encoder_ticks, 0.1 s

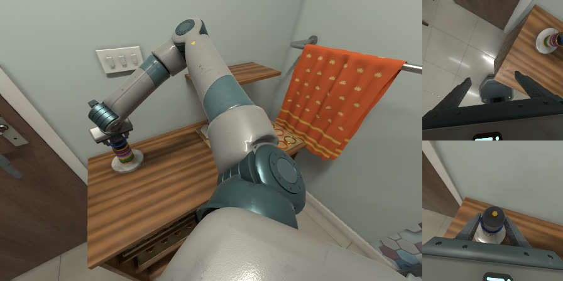R joints -59 133 41 116 53 -63 -73, 684 -387 152, 58 -28 -76, -44 -90 0, 68. L joints 101 10 -77 84 -81 106 -104, 602 -27 305, 0 0 -100, 0 -100 0, 128. Torso joints 631. Base. Head -66 41. Camera 90 -79 603, 30 -69 -66, -92 -40 0
1376,3556,2512,3371,2646,1334,1215,68,3192,2159,1172,3000,1125,3250,869,128,631,0,0,2048,1292,2516

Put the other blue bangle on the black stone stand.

1358,3560,2507,3369,2626,1339,1232,88,3192,2159,1172,3001,1126,3250,869,128,631,0,0,2048,1292,2516
